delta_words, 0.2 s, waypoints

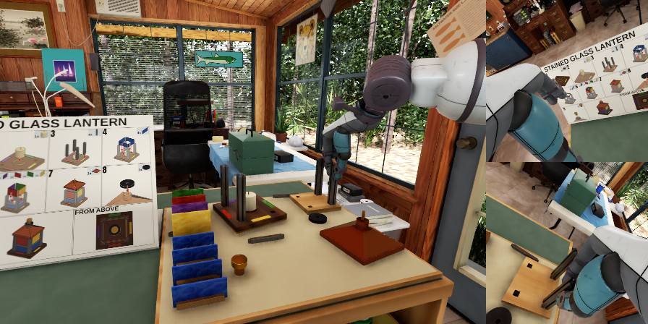R 241 195 637, -1 100 5, -16 -5 99, 3, tips 21 41 153, 24 75 155, 9 54 93. L -364 -37 259, 0 100 0, 57 0 -82, 119, tips 22 14 152, 30 -130 154, 6 -130 154. Base. Camera 311, 0 26 97, 100 0 0

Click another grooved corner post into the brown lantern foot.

R up 2 close 3t501510497i502491497m500500496 L right 0 B500500500
